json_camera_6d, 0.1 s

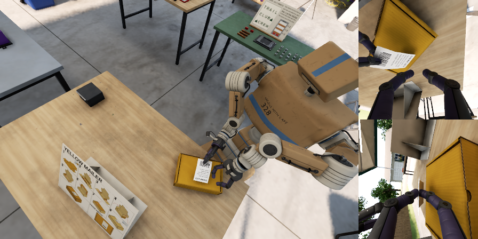R 134 216 840, -63 74 -24, -9 24 97, 0, tips 0 -5 146, 0 6 146. L 174 281 758, -45 61 65, 47 78 -41, 18, tips 0 17 146, 0 -17 146. Base. Camera 952, 15 -52 -84
{"right": {"position": [0.134, 0.216, 0.840], "rotation": [-0.769, -0.634, 0.085, -0.092, 0.240, 0.966], "gripper": 0.000, "thumb": [0.000, -0.005, 0.146], "index": [0.000, 0.006, 0.146]}, "left": {"position": [0.174, 0.281, 0.758], "rotation": [0.757, -0.120, 0.642, 0.471, 0.781, -0.409], "gripper": 0.018, "thumb": [0.000, 0.017, 0.146], "index": [0.000, -0.017, 0.146]}, "base": [0.000, 0.000, 0.000]}

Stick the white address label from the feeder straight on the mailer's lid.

{"right": {"position": [0.134, 0.215, 0.840], "rotation": [-0.770, -0.632, 0.085, -0.090, 0.240, 0.967], "gripper": 0.000, "thumb": [0.000, 0.008, 0.139], "index": [0.000, -0.009, 0.139]}, "left": {"position": [0.174, 0.281, 0.758], "rotation": [0.751, -0.123, 0.649, 0.476, 0.781, -0.403], "gripper": 0.018, "thumb": [0.000, 0.018, 0.146], "index": [0.000, -0.017, 0.146]}, "base": [0.000, 0.000, 0.000]}
